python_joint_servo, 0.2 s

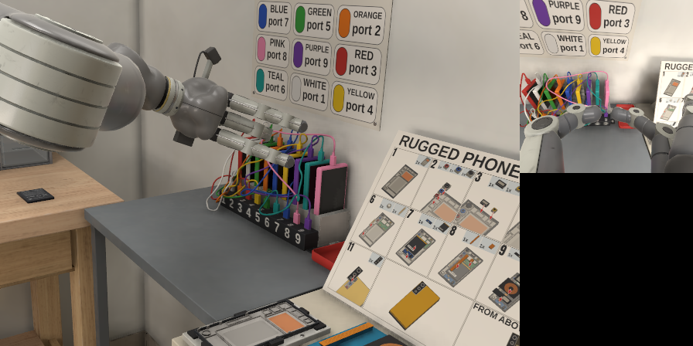R joints 96 101 70 138 23 -82 19, 594 -240 243, 84 -39 -38, -41 -91 2, 15, tips 0 -20 158, 30 125 157, 0 18 160, -30 125 157. Torso joints 914. Base. Camera -263 -810 473, 80 53 -29, 56 -83 4
arm.servo_j([1.679, 1.761, 1.227, 2.405, 0.406, -1.423, 0.328])
arm.gripper.move(0.015)
arm.move_thumb(0.000, -0.020, 0.158)
arm.move_index(0.030, 0.125, 0.157)
arm.move_middle(0.000, 0.018, 0.160)
arm.move_ring(-0.030, 0.125, 0.157)
torso.move(0.914)
base.move(0.000, 0.000, 0.000)

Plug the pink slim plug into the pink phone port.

arm.servo_j([1.571, 1.738, 1.289, 2.351, 0.580, -1.473, 0.302])
arm.gripper.move(0.010)
arm.move_thumb(0.000, -0.018, 0.157)
arm.move_index(0.030, 0.123, 0.159)
arm.move_middle(0.000, 0.014, 0.158)
arm.move_ring(-0.030, 0.124, 0.158)
